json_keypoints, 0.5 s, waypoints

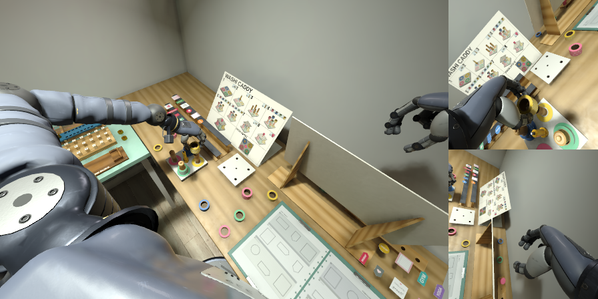R 530 -171 442, 0 0 -100, 82 57 0, 35, tips 15 22 124, 24 72 125, 7 71 125, -10 40 66, -22 39 60. L 463 387 143, 0 0 -100, -80 60 -1, 37, tips 15 -20 125, 25 -72 126, 6 -72 125, -10 -42 56, -22 -42 51. Base. Head 30 52. Camera 115 38 727, 53 31 -79, 50 -87 0
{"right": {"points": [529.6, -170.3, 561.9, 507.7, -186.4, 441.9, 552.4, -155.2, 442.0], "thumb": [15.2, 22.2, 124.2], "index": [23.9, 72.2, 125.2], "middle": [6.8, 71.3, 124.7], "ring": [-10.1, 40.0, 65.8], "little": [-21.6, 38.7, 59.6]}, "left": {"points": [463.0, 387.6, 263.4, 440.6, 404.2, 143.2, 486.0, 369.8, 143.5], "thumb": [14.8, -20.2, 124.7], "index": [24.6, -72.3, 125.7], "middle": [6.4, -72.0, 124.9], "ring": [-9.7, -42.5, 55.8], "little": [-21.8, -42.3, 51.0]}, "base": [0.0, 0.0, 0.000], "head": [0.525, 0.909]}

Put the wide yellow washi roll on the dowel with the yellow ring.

{"right": {"points": [529.3, -170.3, 562.2, 507.6, -186.2, 442.1, 551.9, -155.3, 442.2], "thumb": [15.1, 22.2, 124.2], "index": [23.8, 71.8, 125.1], "ring": [-10.2, 40.0, 65.7], "little": [-21.1, 39.3, 59.2]}, "left": {"points": [462.7, 388.4, 227.5, 446.3, 400.8, 107.5, 479.9, 375.4, 107.6], "thumb": [15.5, -31.5, 122.7], "index": [22.8, -66.5, 124.6], "middle": [6.3, -67.2, 124.2], "ring": [-9.8, -42.3, 55.9], "little": [-21.2, -41.5, 51.7]}, "head": [0.523, 0.909]}
